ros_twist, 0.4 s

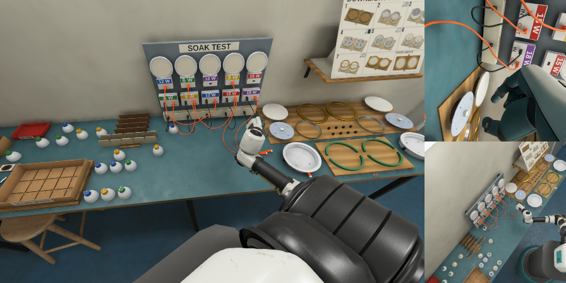R 359 -564 133, -16 -81 -56, 98 -20 0, 14, tips 15 26 124, 15 67 126, 6 44 74, -10 40 66, -21 39 59. Base. Head -36 50. Camera 53 -51 717, 52 -38 -77, -59 -81 0

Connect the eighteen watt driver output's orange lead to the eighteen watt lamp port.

twist: {linear: {x: -0.086, y: -0.054, z: -0.125}, angular: {x: 0.01, y: 0.00, z: -0.34}}
gripper: {position: 0.014}
thumb: {thumb_x: 0.000, thumb_y: 0.000, thumb_z: 0.000}
index: {index_x: 0.000, index_y: 0.000, index_z: 0.000}
middle: {middle_x: 0.000, middle_y: 0.000, middle_z: 0.000}
ring: {ring_x: 0.000, ring_y: 0.000, ring_z: 0.000}
little: {little_x: 0.000, little_y: 0.000, little_z: 0.000}
cmd_vel: {linear: {x: 0.000, y: 0.000}, angular: {z: 0.000}}
head: {pan: 0.00, tilt: 0.00}
